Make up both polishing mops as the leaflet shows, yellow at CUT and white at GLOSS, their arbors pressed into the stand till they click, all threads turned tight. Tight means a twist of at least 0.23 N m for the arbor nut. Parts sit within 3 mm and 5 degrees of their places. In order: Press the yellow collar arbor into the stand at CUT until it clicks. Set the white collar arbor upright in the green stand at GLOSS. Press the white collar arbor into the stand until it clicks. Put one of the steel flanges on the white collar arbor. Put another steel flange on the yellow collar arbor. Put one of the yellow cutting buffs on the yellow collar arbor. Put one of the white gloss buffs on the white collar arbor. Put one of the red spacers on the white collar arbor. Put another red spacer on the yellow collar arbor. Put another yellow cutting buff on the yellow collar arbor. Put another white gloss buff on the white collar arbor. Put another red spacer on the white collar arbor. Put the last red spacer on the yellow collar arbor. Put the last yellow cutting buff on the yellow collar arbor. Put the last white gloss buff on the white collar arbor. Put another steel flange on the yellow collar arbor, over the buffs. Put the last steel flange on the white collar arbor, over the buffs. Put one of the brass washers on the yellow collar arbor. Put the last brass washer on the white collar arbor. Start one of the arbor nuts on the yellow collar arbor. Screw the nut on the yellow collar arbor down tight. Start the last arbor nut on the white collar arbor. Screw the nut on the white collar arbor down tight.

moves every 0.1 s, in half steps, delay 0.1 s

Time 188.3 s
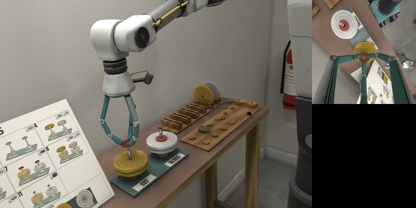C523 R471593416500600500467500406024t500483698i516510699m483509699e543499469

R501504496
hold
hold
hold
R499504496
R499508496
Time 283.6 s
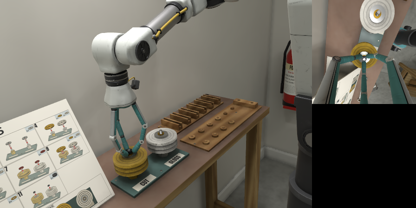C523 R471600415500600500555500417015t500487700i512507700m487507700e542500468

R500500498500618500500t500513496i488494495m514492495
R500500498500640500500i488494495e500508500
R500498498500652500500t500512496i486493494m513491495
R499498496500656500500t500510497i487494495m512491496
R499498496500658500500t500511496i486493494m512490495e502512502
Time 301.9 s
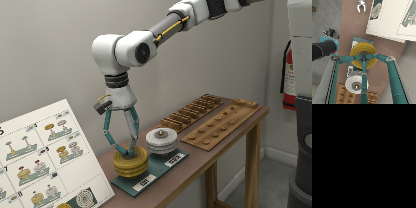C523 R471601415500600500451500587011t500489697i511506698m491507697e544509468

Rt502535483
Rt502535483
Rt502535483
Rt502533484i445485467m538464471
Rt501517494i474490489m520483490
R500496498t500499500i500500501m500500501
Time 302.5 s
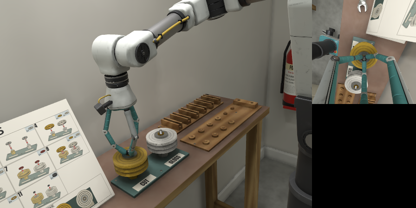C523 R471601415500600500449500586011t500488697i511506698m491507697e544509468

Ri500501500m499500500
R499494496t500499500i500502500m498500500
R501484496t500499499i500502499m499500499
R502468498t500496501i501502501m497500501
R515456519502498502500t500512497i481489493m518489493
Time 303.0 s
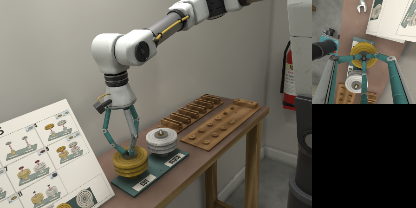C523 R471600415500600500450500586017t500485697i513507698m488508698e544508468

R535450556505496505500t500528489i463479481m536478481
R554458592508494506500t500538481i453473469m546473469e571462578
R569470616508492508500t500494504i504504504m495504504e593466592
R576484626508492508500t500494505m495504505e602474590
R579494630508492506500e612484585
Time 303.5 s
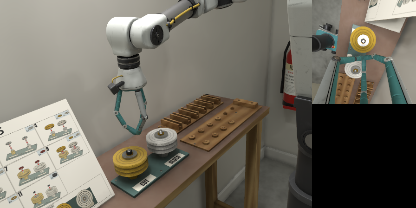C523 R481592432495600504446494584003t500490698i506503698m494503698e557501483

R579498632508494506500t500501500i496499499m503499499e614488577
R577504630508494506500t500519492i477487488m524486488e614488569
R577506630510494506500t500502500i501501500m499500500
R577508630510492506500t500505499i491496497m509496497
R577508630510492506500t500499501i498500500m502500500
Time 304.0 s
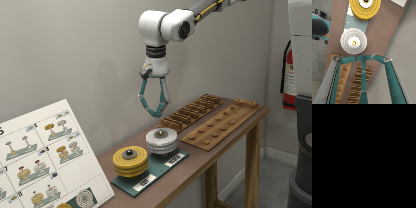C523 R496593459490599509443487581000t500493698i505502698m495502698e580499497

R577510630507494505500t500498501i503502501m497502501e626496541
R577510630507494505500e620496532
R575512631508494506500t500499501i503502501e623496526
R576514628510494506500e623500519
R576514628510494506500e618502512
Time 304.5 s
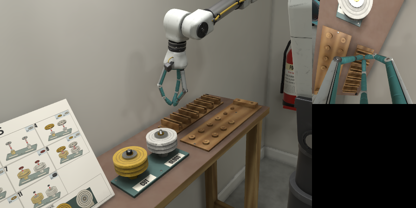C523 R509595484486598513440481578005t500491699i508504699m492504699e600498503

R576518628510494506500e614502507
R575516631510494506500
R577518630510494506500
R577518630510494506500
R577520630510494506500e590504490
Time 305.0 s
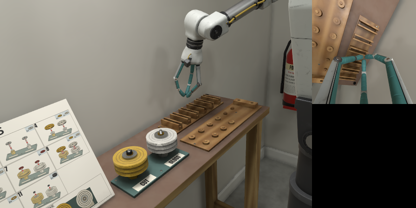C523 R524598510481597518438474574006t500491700i508504699m492504699e622499504

R576522628510494506500
R574524629510494506500
R574526629510494506500
R575528631510494506500
R576532628512494506500e544510488
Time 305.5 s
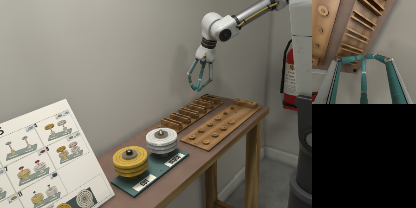C523 R538603537476595522436468570006t500491700i508504699m492504699e638500502

R573540625512492506500e531512491
R572552619512492506500e517514494
R556556594512494506500e507526496
R536552560e498524498
R516536525e496520499
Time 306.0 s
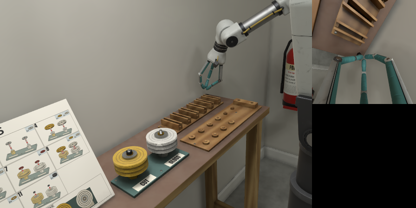C523 R552614562471592527434460564006t500491700i508504699m492504699e644504500

hold
hold
hold
hold
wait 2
R499498494
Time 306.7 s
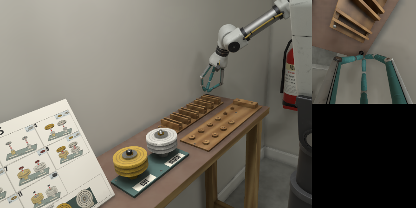C523 R553617563471591529435459564006t500491700i508504699m492504699e643506500

hold
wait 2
R495502497500498500500
R489510498500496500500
R489516498
R493520497
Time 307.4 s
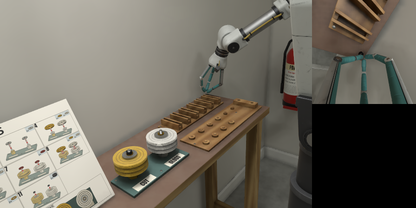C523 R552618563470591528434459563006t500491700i508504699m492504699e643506500

R498516498
R501512496
R508504490
R518502480
R532500468
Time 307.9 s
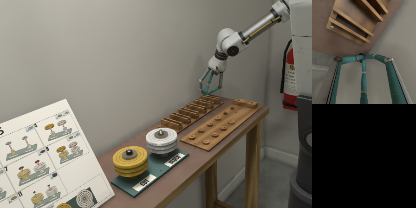C523 R552621563470591528433459562005t500492699i508504699m492504699e641508501

R538500461
R538498461t500497501
R533498464
R521498475
R511498485t500496501
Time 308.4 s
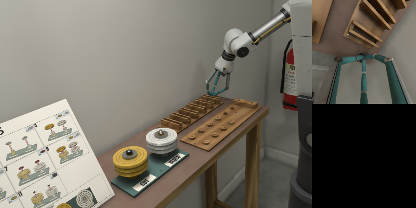C523 R558621556470591528433459562005t500492699i508504699m492504699e649508498

R505492493
R501484496t500493501i502502500m497502500
R499472496t500487501i507505500m492505501
R500466498t500486500i510506500m490506500
R500470498t500493499
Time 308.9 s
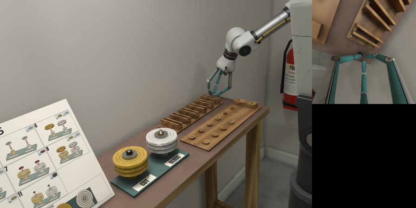C523 R559618555470591528433459562024t500479700i514509699m485508700e652506497

Rt500500499
Rt500502500m499501500
hold
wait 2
R499490496501490494500e491486504
R499484496501476485500
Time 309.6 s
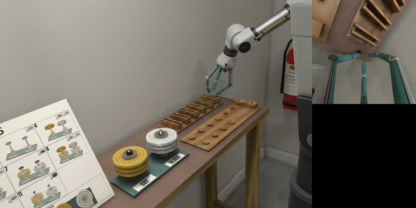C523 R560616555470591528433459562030t500478700i518511699m482511699e653506497

R498480498501454475500
R499482496498436466500
R499486496497422462500
R499488496495414460500
R499492496493410461500
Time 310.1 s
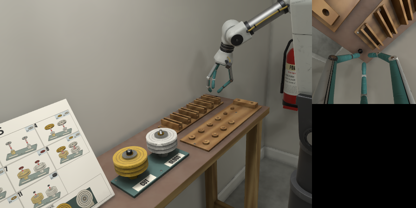C523 R560614555478596520412472539030t500478700i519511699m482511699e647501500

R499494494489408461500e420484518
R499498496486406464500
R499502496483410469500
R499512496487432478500
R499522494
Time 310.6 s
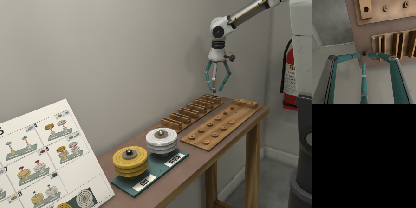C523 R561614554497600502403498474030t500478700i519511699m482511699e629499504

R501520494
hold
hold
R500498498500500500500
hold
hold
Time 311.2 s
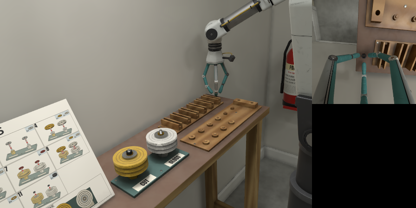C523 R561618553500600500407500464030t500478700i519511699m482511699e626501504

hold
R501508496500496500500
R501518496500492500500
R501526496
R500524498e485512499
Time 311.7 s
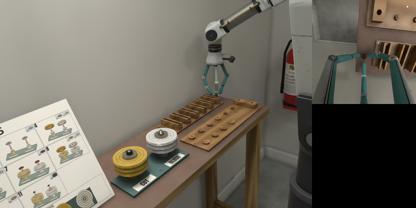C523 R562619553500600500408500461030t500478700i519511699m482511699e626501504

R500516498
R500510498t500503500i498499500m502499500
Rt500505500i496497500m503498500
R499502496t500505500m503498500
R499500496t500505500i496498500m503498500
